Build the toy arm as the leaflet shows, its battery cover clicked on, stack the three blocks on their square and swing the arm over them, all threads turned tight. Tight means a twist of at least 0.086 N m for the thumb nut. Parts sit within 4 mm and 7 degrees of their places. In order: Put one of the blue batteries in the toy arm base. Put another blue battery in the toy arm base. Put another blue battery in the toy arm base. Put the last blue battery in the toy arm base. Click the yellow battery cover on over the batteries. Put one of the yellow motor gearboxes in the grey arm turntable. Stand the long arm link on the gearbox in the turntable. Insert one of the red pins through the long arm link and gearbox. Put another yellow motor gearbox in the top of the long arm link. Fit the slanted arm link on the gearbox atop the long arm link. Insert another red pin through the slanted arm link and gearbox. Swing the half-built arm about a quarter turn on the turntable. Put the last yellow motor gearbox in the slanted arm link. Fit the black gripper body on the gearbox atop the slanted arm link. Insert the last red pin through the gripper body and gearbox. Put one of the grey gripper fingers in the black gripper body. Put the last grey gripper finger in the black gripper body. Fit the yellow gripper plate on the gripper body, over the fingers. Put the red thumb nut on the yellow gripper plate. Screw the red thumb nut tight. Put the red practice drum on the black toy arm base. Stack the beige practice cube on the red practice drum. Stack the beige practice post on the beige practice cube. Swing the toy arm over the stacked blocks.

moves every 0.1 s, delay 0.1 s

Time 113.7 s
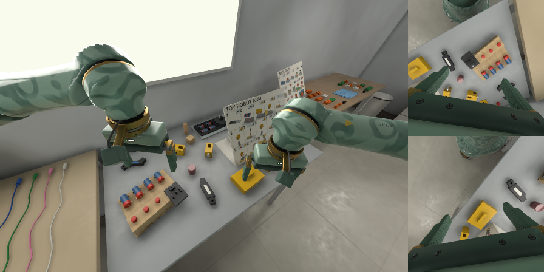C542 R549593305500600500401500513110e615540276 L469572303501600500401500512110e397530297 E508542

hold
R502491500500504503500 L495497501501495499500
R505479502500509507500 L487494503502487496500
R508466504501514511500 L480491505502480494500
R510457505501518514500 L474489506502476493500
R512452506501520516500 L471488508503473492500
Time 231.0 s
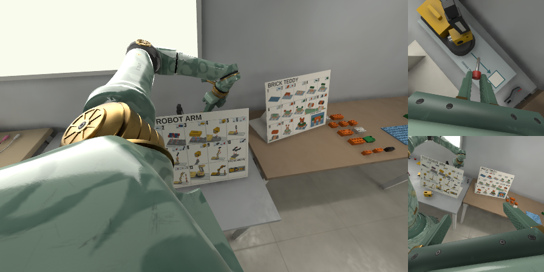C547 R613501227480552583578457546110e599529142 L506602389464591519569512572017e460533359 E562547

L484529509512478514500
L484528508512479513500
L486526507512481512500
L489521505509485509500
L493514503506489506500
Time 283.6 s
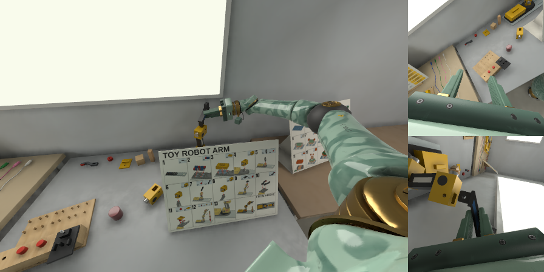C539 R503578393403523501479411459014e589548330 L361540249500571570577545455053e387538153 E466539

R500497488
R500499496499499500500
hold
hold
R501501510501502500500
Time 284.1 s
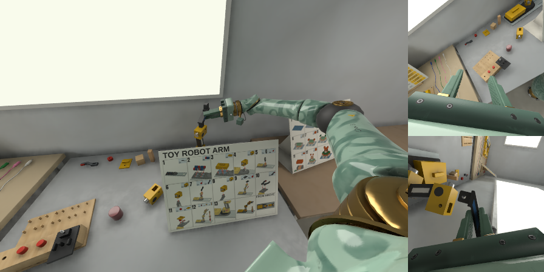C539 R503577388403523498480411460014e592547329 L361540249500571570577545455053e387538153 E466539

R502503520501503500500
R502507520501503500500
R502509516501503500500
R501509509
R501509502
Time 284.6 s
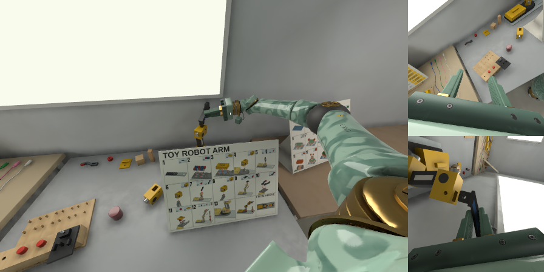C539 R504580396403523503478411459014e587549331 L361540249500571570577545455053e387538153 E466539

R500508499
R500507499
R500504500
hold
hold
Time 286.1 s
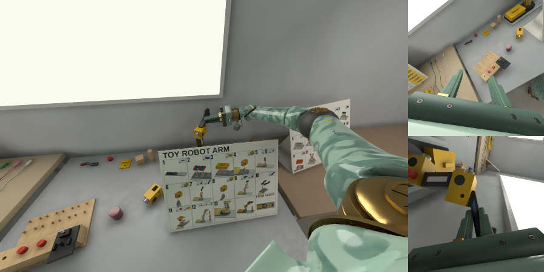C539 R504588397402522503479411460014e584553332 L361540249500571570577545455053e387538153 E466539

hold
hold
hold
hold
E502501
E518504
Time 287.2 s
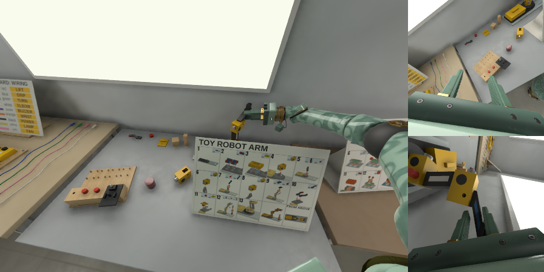C543 R562588387410523536465411470027e614552299 L377539297524571566557545431053e368536198 E486542

E566513
hold
hold
hold
hold
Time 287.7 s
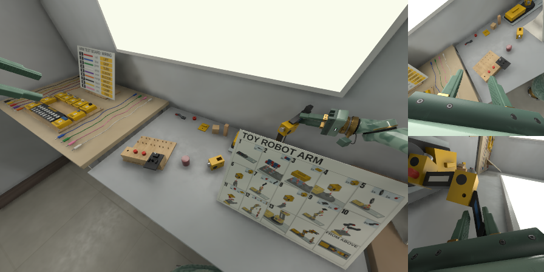C546 R604586365424523561458411481027e629551265 L401537331542571557535545418053e365535239 E503546

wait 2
R510496491 L505514504496499506482
R520493483501500499500 L511529508492498512500
R521492480502499496500 L516540511488497517500
R515491480505497492500 L517546513486496520500
R507492481510495485500 L517548514486496521500
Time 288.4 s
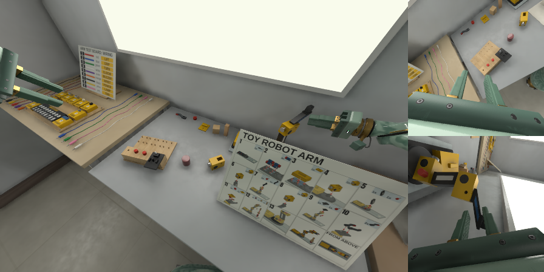C546 R611584359424524561456413479027e633549259 L406549334528583548530540414035e366531246 E503546

R502491481513494479500 L517548513486496522500e520477545
R501491481515493476500 L517547513486496522500
R500491481515493476500 L517545513486496521500
R499491482515493476500 L517547513485496521500
R499491482515492476500 L517546513485496522500
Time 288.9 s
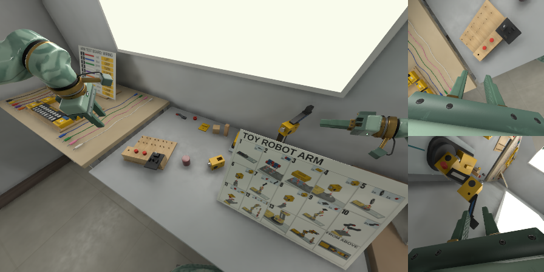C546 R613580348430538561431443456027e638543246 L415576342488597523524525406035e379520272 E503546

R500490482515492476500 L518544513486497522500
R500490482515492476500 L518543513486497521500
R500491481513490476500 L517542513486496521500
R500490480511488476500 L517540513487497520500
R500491481509486477500 L515530511490498515500
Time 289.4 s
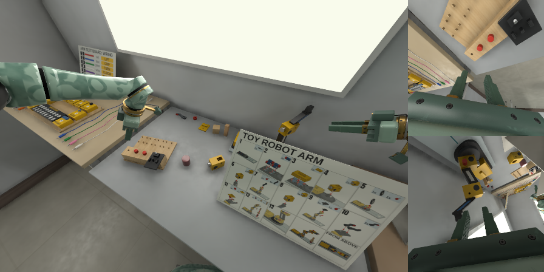C546 R612575338442551563424494435027e641539231 L425601350449586493525507403035e412525301 E503546

R499491481509486476500 L511521507493499511500e543531512
R499490481509486476500 L505510503
R500490481509486476500 L501503501500500501500
R500490481509487477500
R500491482508487478500 L500499499500500500500
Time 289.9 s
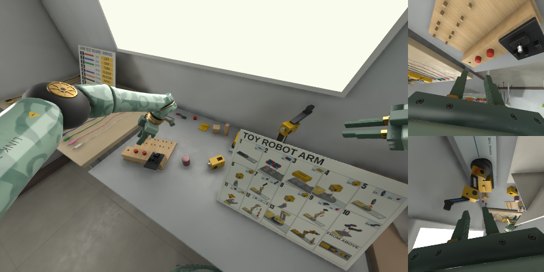C546 R612570328453565560450537421027e641538222 L430610353436575483526500403035e432537307 E503546

R500493487506490483500e500502489
R500495491504493489500e500503493
R499497495502496494500e501501497
Re501501499
hold
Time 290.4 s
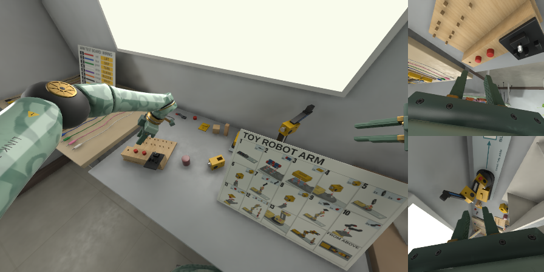C546 R612567321462570560477556420027e641538217 L430610353436574483526500403035e431537307 E503546

hold
hold
hold
hold
R500500500 L501500500
hold
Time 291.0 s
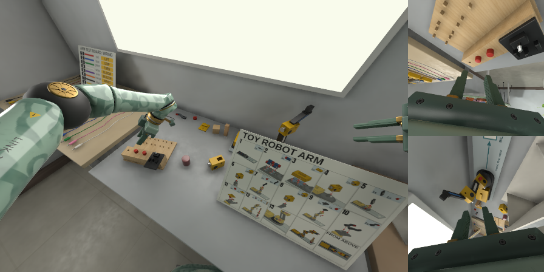C546 R612567321462571560477556420027e641539217 L430610353436575483526500403035e432537308 E503546

hold
L500499499
hold
L497505499
L493515497
L489523495
L488526495
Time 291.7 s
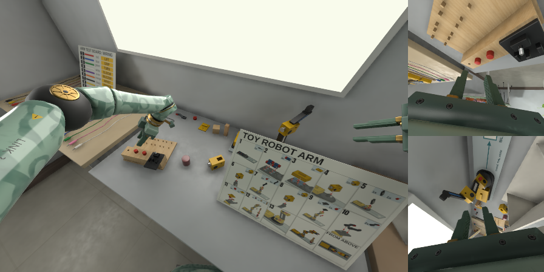C546 R612567322462571560477556420027e641539217 L428614353436574483526500403035e431539307 E503546

L488523496501499500500
L489518496
L490514496
L490511497
L493508497
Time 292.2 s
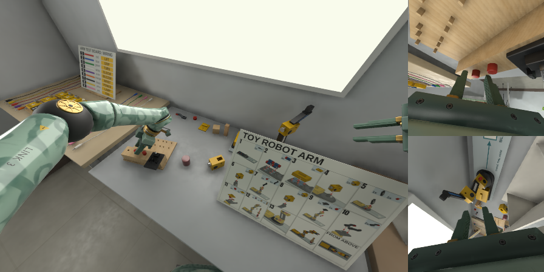C546 R612567322462571560477556420027e641539217 L422625351436575482527501404035e428546307 E503546

L497503499
hold
hold
L498500499
L498498499
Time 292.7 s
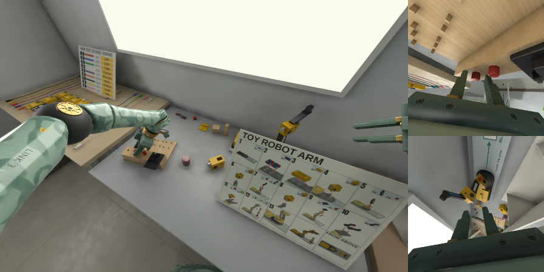C546 R612567322462571560477556420027e641539217 L421627350436575482527501404035e427547306 E503546

hold
hold
hold
hold
L500499500500500500497
hold
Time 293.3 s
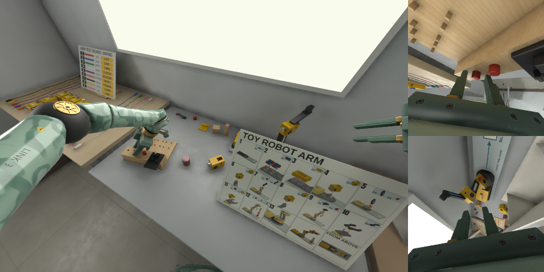C546 R612567322462571560477556420027e641539217 L420626350436575483527501404035e426547306 E503546

L500500499500500500497
hold
L499500500500500500497
L500499500
L500499500500500500497
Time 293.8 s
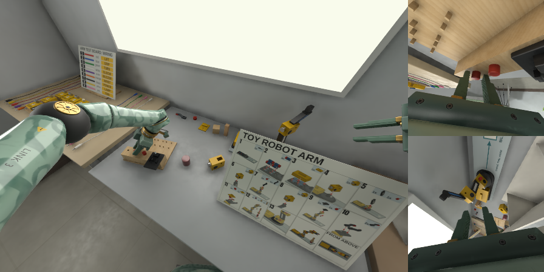C546 R612567322462571560477556420027e641539217 L420626350436575482527501404026e426547306 E503546

hold
L500500499500500500497
hold
L500499499500500500497
L500499500
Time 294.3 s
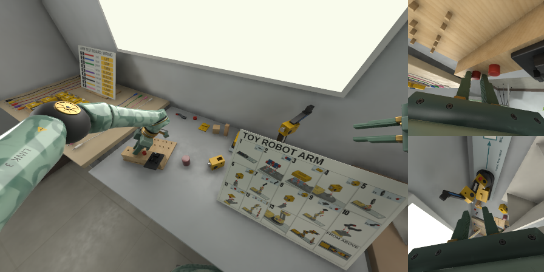C546 R612567322462571560477556420027e641539217 L420626350436574482527501404020e426547306 E503546

L500499500500500500497
hold
L500498500
L499488500
L499478499
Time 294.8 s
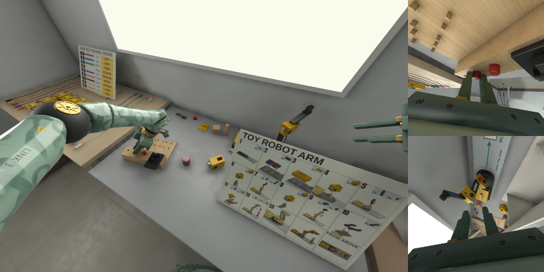C546 R612567322462571560477556420027e641539217 L420626350436574482527501404017e427546306 E503546

R500499499 L499473498500500499500
L498471498501500498500
L495467495507499492500
L491463492513499486500e443467476
L488458489516498482500e434472465
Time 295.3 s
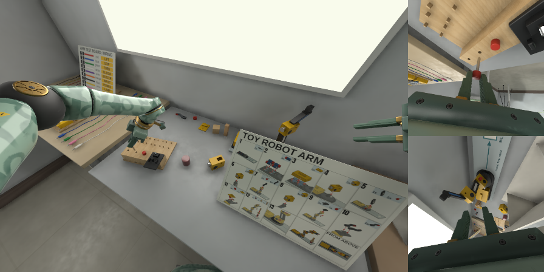C546 R612567321462571560477555420027e641539217 L419611349440579486527504404017e417533304 E503546

L488455488517498480500
L489453488518498479500
L489454489517498479500
L488453489516498479500
L488452488516498478500
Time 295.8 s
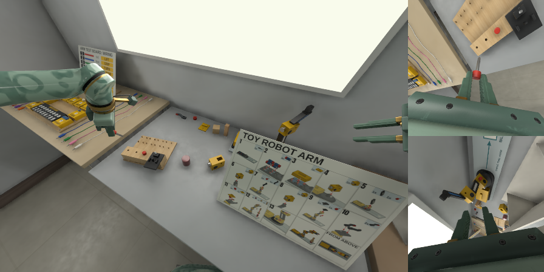C546 R612567322462570560477556420027e641539217 L413587343473595515535524409017e384523280 E503546

L488451488515498477500
L489451488513498476500
L489451488512498475500
L489450488512498475500
L488450488512499476500
